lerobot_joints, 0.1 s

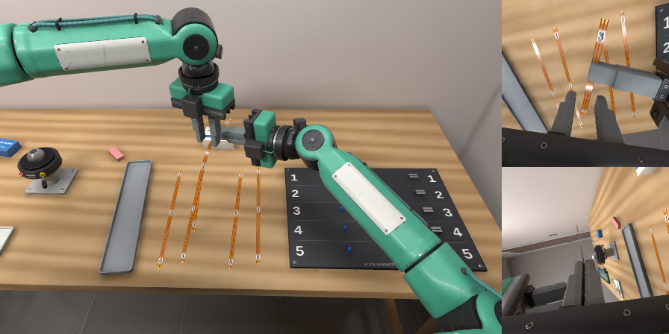R joints 57 54 -56 103 133 -36 -149, 633 -140 159, 29 95 -15, -5 -14 -99, 1. L joints 109 -1 -98 70 111 -89 53, 599 -120 173, 0 0 -100, -28 -96 0, 24. Torso joints 501. Camera 86 -294 610, 70 12 -70, 15 -99 -2
{"right_j1.pos": 57.4, "right_j2.pos": 54.2, "right_j3.pos": -55.7, "right_j4.pos": 103.3, "right_j5.pos": 132.7, "right_j6.pos": -36.1, "right_j7.pos": -148.7, "right_grip.pos": 1, "left_j1.pos": 109.1, "left_j2.pos": -1.1, "left_j3.pos": -97.9, "left_j4.pos": 70.0, "left_j5.pos": 110.7, "left_j6.pos": -88.9, "left_j7.pos": 53.2, "left_grip.pos": 22, "t1.pos": 501.2}

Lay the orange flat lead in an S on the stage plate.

{"right_j1.pos": 60.3, "right_j2.pos": 55.8, "right_j3.pos": -58.0, "right_j4.pos": 103.8, "right_j5.pos": 129.9, "right_j6.pos": -37.1, "right_j7.pos": -144.7, "right_grip.pos": 0, "left_j1.pos": 109.3, "left_j2.pos": 0.5, "left_j3.pos": -96.6, "left_j4.pos": 70.9, "left_j5.pos": 111.1, "left_j6.pos": -88.8, "left_j7.pos": 52.2, "left_grip.pos": 22, "t1.pos": 501.3}
